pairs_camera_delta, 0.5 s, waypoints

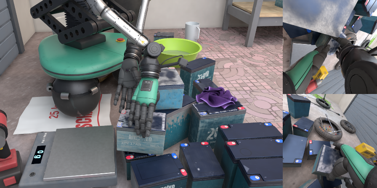R 38 86 820, 11 88 47, -32 48 -82, 96, tips -2 8 124, 24 132 109, 7 116 125, -10 121 115, -35 118 92. L -60 -27 814, -35 32 -88, -12 -95 -29, 33, tips 55 -103 74, 25 -146 93, 3 -158 96, -18 -145 97, -39 -121 88. Camera 671, 1 -87 -50

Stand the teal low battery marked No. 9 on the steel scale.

R: position x=+4 y=-17 z=-3 rotation rx=-1.3 ry=+2.1 rz=+1.8 grip=-9 thumb thumb_x=+9 thumb_y=+37 thumb_z=-4 index index_x=+0 index_y=+0 index_z=+0 middle middle_x=-3 middle_y=-23 middle_z=+4 ring ring_x=-4 ring_y=-23 ring_z=+8 little little_x=+0 little_y=+1 little_z=-1 | L: position x=-5 y=-20 z=-18 rotation rx=-5.1 ry=+0.6 rz=+0.4 grip=-19 thumb thumb_x=+0 thumb_y=+0 thumb_z=+0 index index_x=+8 index_y=+14 index_z=+14 middle middle_x=+6 middle_y=+28 middle_z=+25 ring ring_x=+1 ring_y=+0 ring_z=+1 little little_x=-1 little_y=-2 little_z=-3
